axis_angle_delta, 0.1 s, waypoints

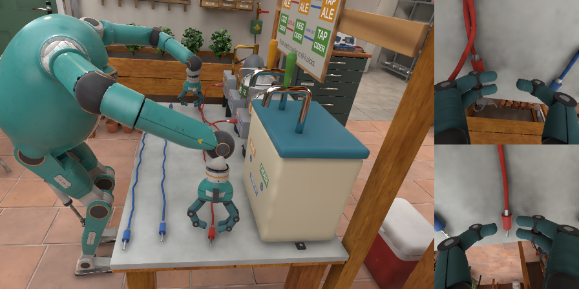R 442 -660 783, -6 -20 -98, 97 -26 0, 28, tips 0 -23 129, 12 22 130, -12 22 131. L 524 185 785, 0 21 -98, -100 1 0, 29, tips 0 24 129, 12 -22 131, -12 -22 131. Base. Camera 277 -1194 1359, 25 83 -49, 97 -24 8

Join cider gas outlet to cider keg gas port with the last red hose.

right position: 0.0 -0.1 -1.3; rotation: -0.03 0.01 -1.00 1.4; gripper: 3.0; thumb: 0.0 -0.1 0.0; index: 0.0 0.0 0.0; middle: 0.0 0.1 0.0
left position: 3.7 -1.3 -0.6; rotation: -0.04 -0.19 -0.98 1.9; thumb: 0.0 0.1 0.0; index: 0.0 -0.1 0.0; middle: 0.0 -0.1 0.0
base: 0.0 0.0 0.0
